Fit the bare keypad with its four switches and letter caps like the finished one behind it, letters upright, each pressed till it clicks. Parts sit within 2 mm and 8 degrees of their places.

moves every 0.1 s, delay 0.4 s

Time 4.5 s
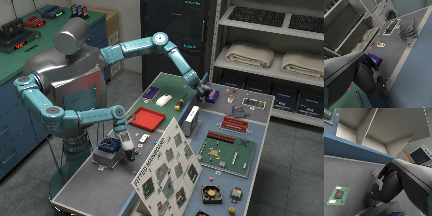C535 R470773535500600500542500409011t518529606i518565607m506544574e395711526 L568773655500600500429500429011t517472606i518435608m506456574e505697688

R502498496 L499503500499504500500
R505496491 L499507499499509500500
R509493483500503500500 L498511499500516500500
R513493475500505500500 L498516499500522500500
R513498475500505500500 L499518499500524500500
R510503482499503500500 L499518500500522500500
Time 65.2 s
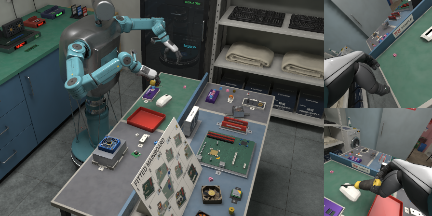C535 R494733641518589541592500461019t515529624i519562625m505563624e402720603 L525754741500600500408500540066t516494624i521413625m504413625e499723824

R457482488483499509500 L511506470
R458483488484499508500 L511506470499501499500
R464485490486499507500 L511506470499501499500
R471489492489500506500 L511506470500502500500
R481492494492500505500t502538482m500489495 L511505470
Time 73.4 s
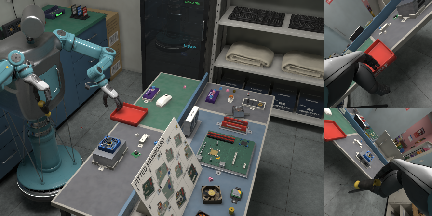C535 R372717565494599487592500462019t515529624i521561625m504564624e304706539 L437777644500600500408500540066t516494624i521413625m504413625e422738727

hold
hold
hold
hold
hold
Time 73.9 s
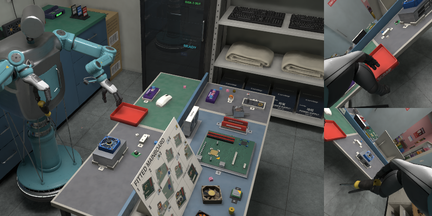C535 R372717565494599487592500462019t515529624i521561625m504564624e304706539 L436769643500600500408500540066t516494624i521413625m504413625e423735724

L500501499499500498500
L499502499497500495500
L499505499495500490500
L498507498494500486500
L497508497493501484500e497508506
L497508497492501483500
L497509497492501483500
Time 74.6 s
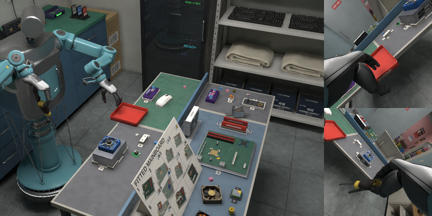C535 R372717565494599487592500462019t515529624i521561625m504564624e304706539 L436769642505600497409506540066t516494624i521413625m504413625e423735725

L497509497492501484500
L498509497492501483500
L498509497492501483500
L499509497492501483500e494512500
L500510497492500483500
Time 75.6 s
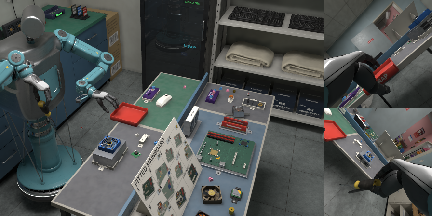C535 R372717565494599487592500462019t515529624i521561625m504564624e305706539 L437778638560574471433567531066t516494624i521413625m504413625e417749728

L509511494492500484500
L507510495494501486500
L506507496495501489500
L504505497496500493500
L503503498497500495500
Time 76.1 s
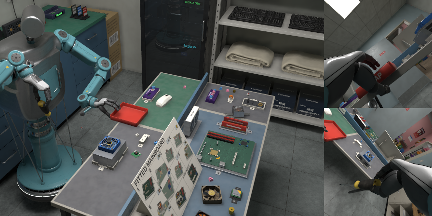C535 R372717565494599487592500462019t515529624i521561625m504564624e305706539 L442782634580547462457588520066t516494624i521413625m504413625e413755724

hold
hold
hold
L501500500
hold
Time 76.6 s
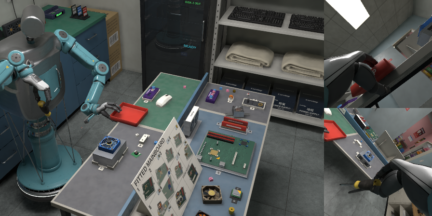C535 R372717565494599487592500462019t515529624i521561625m504564624e304706539 L444784632586531459472595513066t516494624i521413625m504413625e409760719

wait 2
Lt499495500i500505500m500505500
hold
Lt500495500i500505500m500505500
Lt500495500i500505500m500505500
Lt500496500i500505500m500505500
Lt500496500i500505500m500505500
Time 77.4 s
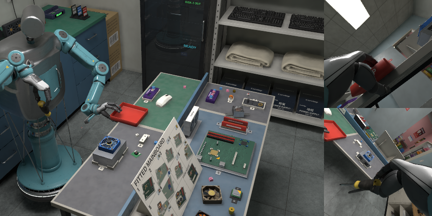C535 R372717565494599487592500462019t515529624i521561625m504564624e304706539 L445785632586531459472595513065t515493624i521414625m504413625e409760719

Lt500496500i500505500m500505500
Lt500496500i500505500m500505500
Lt500496500i500505500m500505500
Lt500496500i500505500m500505500
Lt500496500i500505500m500505500
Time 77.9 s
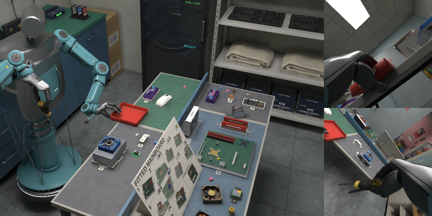C535 R372717565494599487592500462019t515529624i521561625m504564624e304706539 L445785632586531459472595513049t515486624i521422625m504422626e409760719

Lt500496500i500505500m500505500
Lt500496500i500505500m500505500
Lt500496500i500505500m500505500
Lt500496500i500505500m500505500
Lt500496500i500505500m500506500
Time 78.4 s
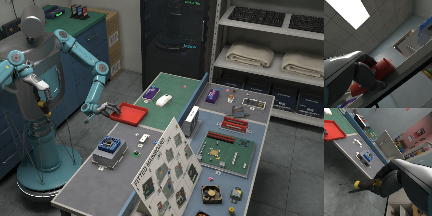C535 R372717565494599487592500462019t515529624i521561625m504564624e304706539 L445785632586531459472595513037t515481624i521429625m504429625e409760719

Rt502537484 Lt500495500i500505500m500506500
Lt500495500i500505500m500506500
Lt500495500i500506500m500506500
Lt500495500i500506500m500506500
Lt500495500i500506500m500506500
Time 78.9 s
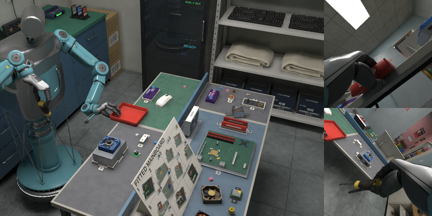C535 R372717565494599487592500462019t515529624i521561625m504564624e304706539 L445785632586531459472595513023t515475624i521437626m504437626e409760719

Lt500495500i500501500m500505500
Lt500495500
Lt500495498i499505498m500502498
Rt505538483 Lt501488496i499512496m500505497
Lt502481492i499517493m501508495
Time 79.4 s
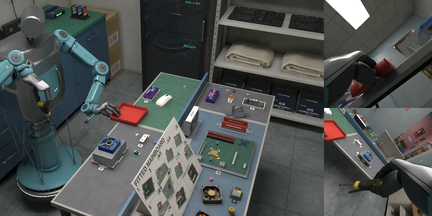C535 R372717565494599487592500462019t513528624i521561625m504564624e304706539 L445785632586531459472595513008t515468624i521444626m504446626e409760719

L500501501t502479492
L499502501500499500500i498512495
Li497511495
L500502500501500500500
hold
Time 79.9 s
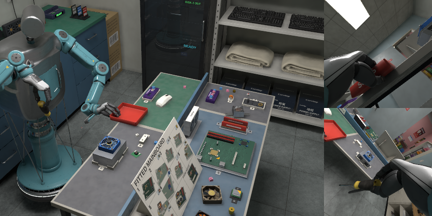C535 R372717565494599487592500462019t513528624i521561625m504564624e304706539 L445785632586531459472595513002t515465624i521449625m504448625e409760719

hold
hold
hold
L500501501
L500499501
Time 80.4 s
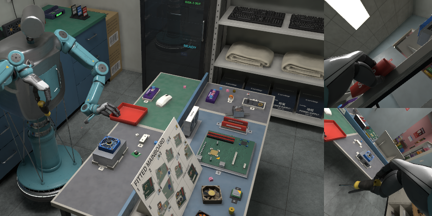C535 R372717565494599487592500462019t514528624i521561625m504564624e304706539 L445785633586531459473595513001t516464624i521449625m505448625e409760719

L500494501
L500489500
Rt506538483 L500485500e507492502
L500485500e507491502
L500487500
L500490500
L501493500
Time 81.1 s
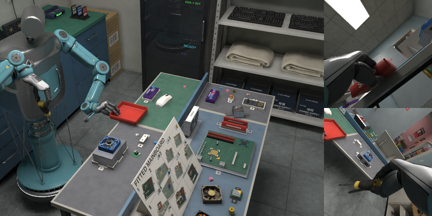C535 R372717565494599487592500462019t514528624i521561625m504564624e304706539 L444782633586531459472595514000t516465624i521449624m505449625e409759720

L500495500
hold
L500499500
hold
hold
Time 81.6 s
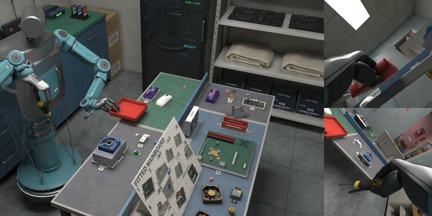C535 R372717565494599487592500462019t514528624i521561625m504564624e304706539 L445776633586531459472595514000t516465624i521449624m505449625e412756721

hold
L499495501501501502500
L498489503503503504500
L496479506505505507500
L495470508507507510500e517474525
L494465510509509512500e518467528
L493464510509509513500e515465528
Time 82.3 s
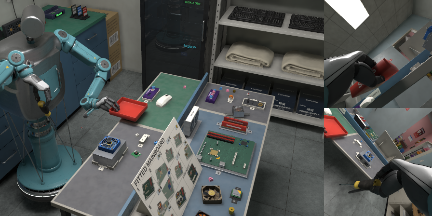C535 R372717565494599487592501462019t514528624i521561625m504564624e304706539 L444775633585533459471595514000t516465624i521449624m505449625e412755722

L493463510509509513500e512464525
L493463509510509513500e510462523
L493466509510510512500t503479492i499510496e508461522
R500501500 L492470509510510512500e505461521
R501505499 L491476510510510512500e502463519
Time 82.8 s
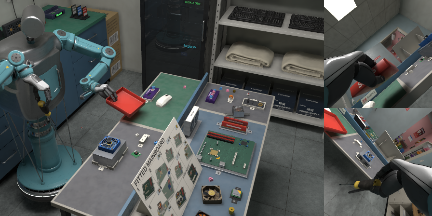C535 R372717565494599487592500462019t514528624i521561625m504564624e304706539 L441759638569556454455583533000t516465624i521449624m505449625e420742735

R503512496 L489481509511510511500
R507525492 L488488509512510510500
R509535489 L487493509512511509500
R510541488 L485498510512512508500
R511543487 L485502510512512507500
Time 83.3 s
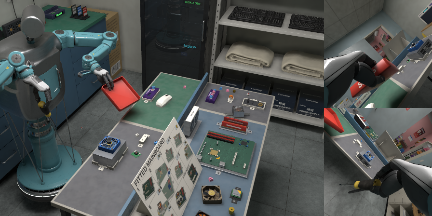C535 R372718565494599487592501462019t514528624i521561625m504564624e304706539 L435744643546578457446563556000t516465624i522449625m505449625e424721747

R511544488 L485504509513512507500
R510545490501500500500 L485505509513512507500
R509545493502501500500 L484504509512512507500
R508545496503502500500 L484505509512512507500e497482501
R506545501504502501500 L484508509513512507500
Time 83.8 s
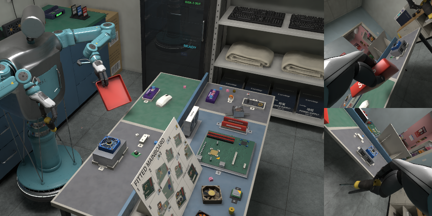C535 R378739559494599487592501462019t514528624i521561625m504564624e297711539 L427743648525592468453540579000t516464624i522449625m505449625e422708754

R505546506504502501500 L485513509513512506500
R504546510505503502500 L485524510513513505500
R502544513507503502500t506538483 L486533511512513505500
R501543516508503502500 L488541511510512503500
R500542518508504502500 L490546510509510502500
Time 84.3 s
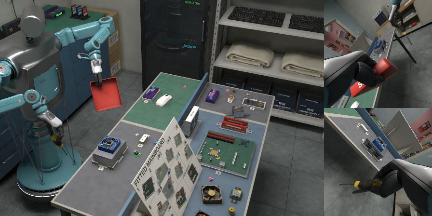C535 R382763557492599493591504460019t514528624i521561625m504564624e296716540 L418747654508599487469515594000t516464624i522449625m505449625e421699755

R500542518508504502500e511516502 L493548509508509501500e505517492
R500542518508504502500e511516502 L494548509507509500500e504517491
R500542519507504502500e511519504 L493548509507509500500e504519491
R500541520507503502500 L493548509506509500500e503520490
R500541522506502502500 L493548509506508500500e502521489
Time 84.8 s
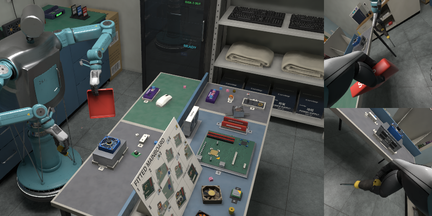C535 R382787565488599506588514455019t515528624i521561625m504563624e300726541 L411767660500600506489494599000t516464624i522449625m505449625e422704752

R500540523505502502500 L493548509506508500500e502521488
R500538525504502501500 L492548508506508500500
R499538527503502501500 L492549508505508500500
R500536529 L492548508504508499500
R500535531501501500500 L492548508503507499500
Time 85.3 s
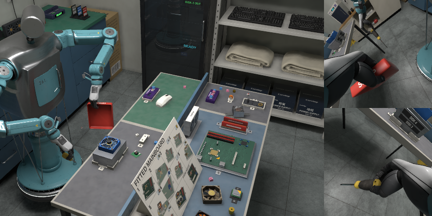C535 R382807575485597518585522453019t515528624i521561625m504563624e306736543 L408791665502599517504483598001t516464624i522449625m505449625e424715747

R500534532 L491548507502507499500
R500534532 L490548508502507499500e495525487
R499533532 L491548507501507499500
R499533532e511523523 L491548507501507500500
R500534532e512522525 L490548508502507500500
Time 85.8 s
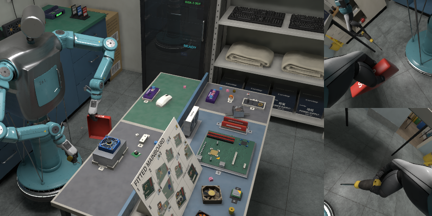C535 R382829592483596524583527451019t516528624i521561625m504563624e313750551 L403820670505597526519474595001t516464624i522449625m505449625e424728740

R500533532 L491546507502507499500
R500528528 L492540506501506499500
R499522522 L493532505501504499500
R500515514 L495522503500503500500e490517497
R500509509 L497513502500502500500e492512501
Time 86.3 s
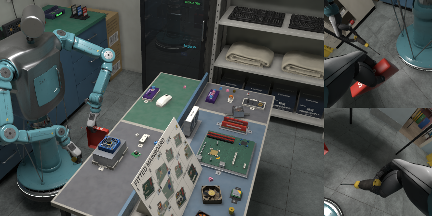C535 R382848609483596524583526451019t516528624i521561625m504563624e319764563 L399846674510596528531470590001t516464624i522449625m505449625e420742732

R500504504 L499506501e496506502
L500502500e499503501
R500500500
hold
hold
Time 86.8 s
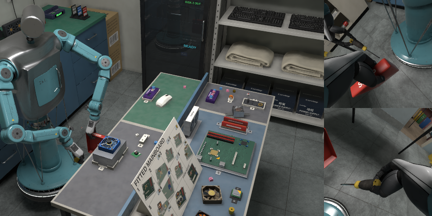C535 R382857618483596523583526451019t516528624i521561625m504563624e321771573 L396859675512595528537469588001t516464624i522449625m505449625e415752728

hold
Rt504538483m500490496 B502502504
R500500500 B504504512
B507507521
B509510530
B512513538
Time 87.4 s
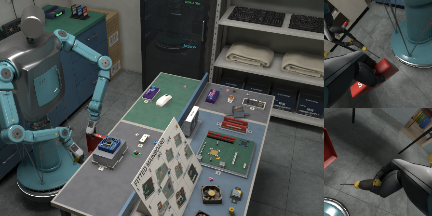C535 R381857618484596524583526451019t516528624i521561625m504563624e321772573 L396859675512595528537469588001t516464624i522449625m505449625e414753728

B514515545
B516517552
B518520558
B520522564
B521524569
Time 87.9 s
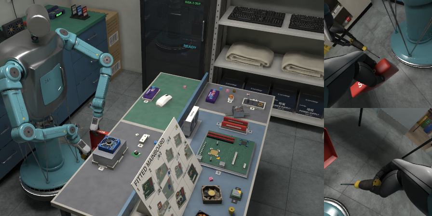C535 R392857628482596522587526459019t515528624i521561625m503563624e336772577 L401859686509595529529469591001t516464624i522449625m505449625e415753740

B522525573
B523526576
B524527579
B524528580
B524528581
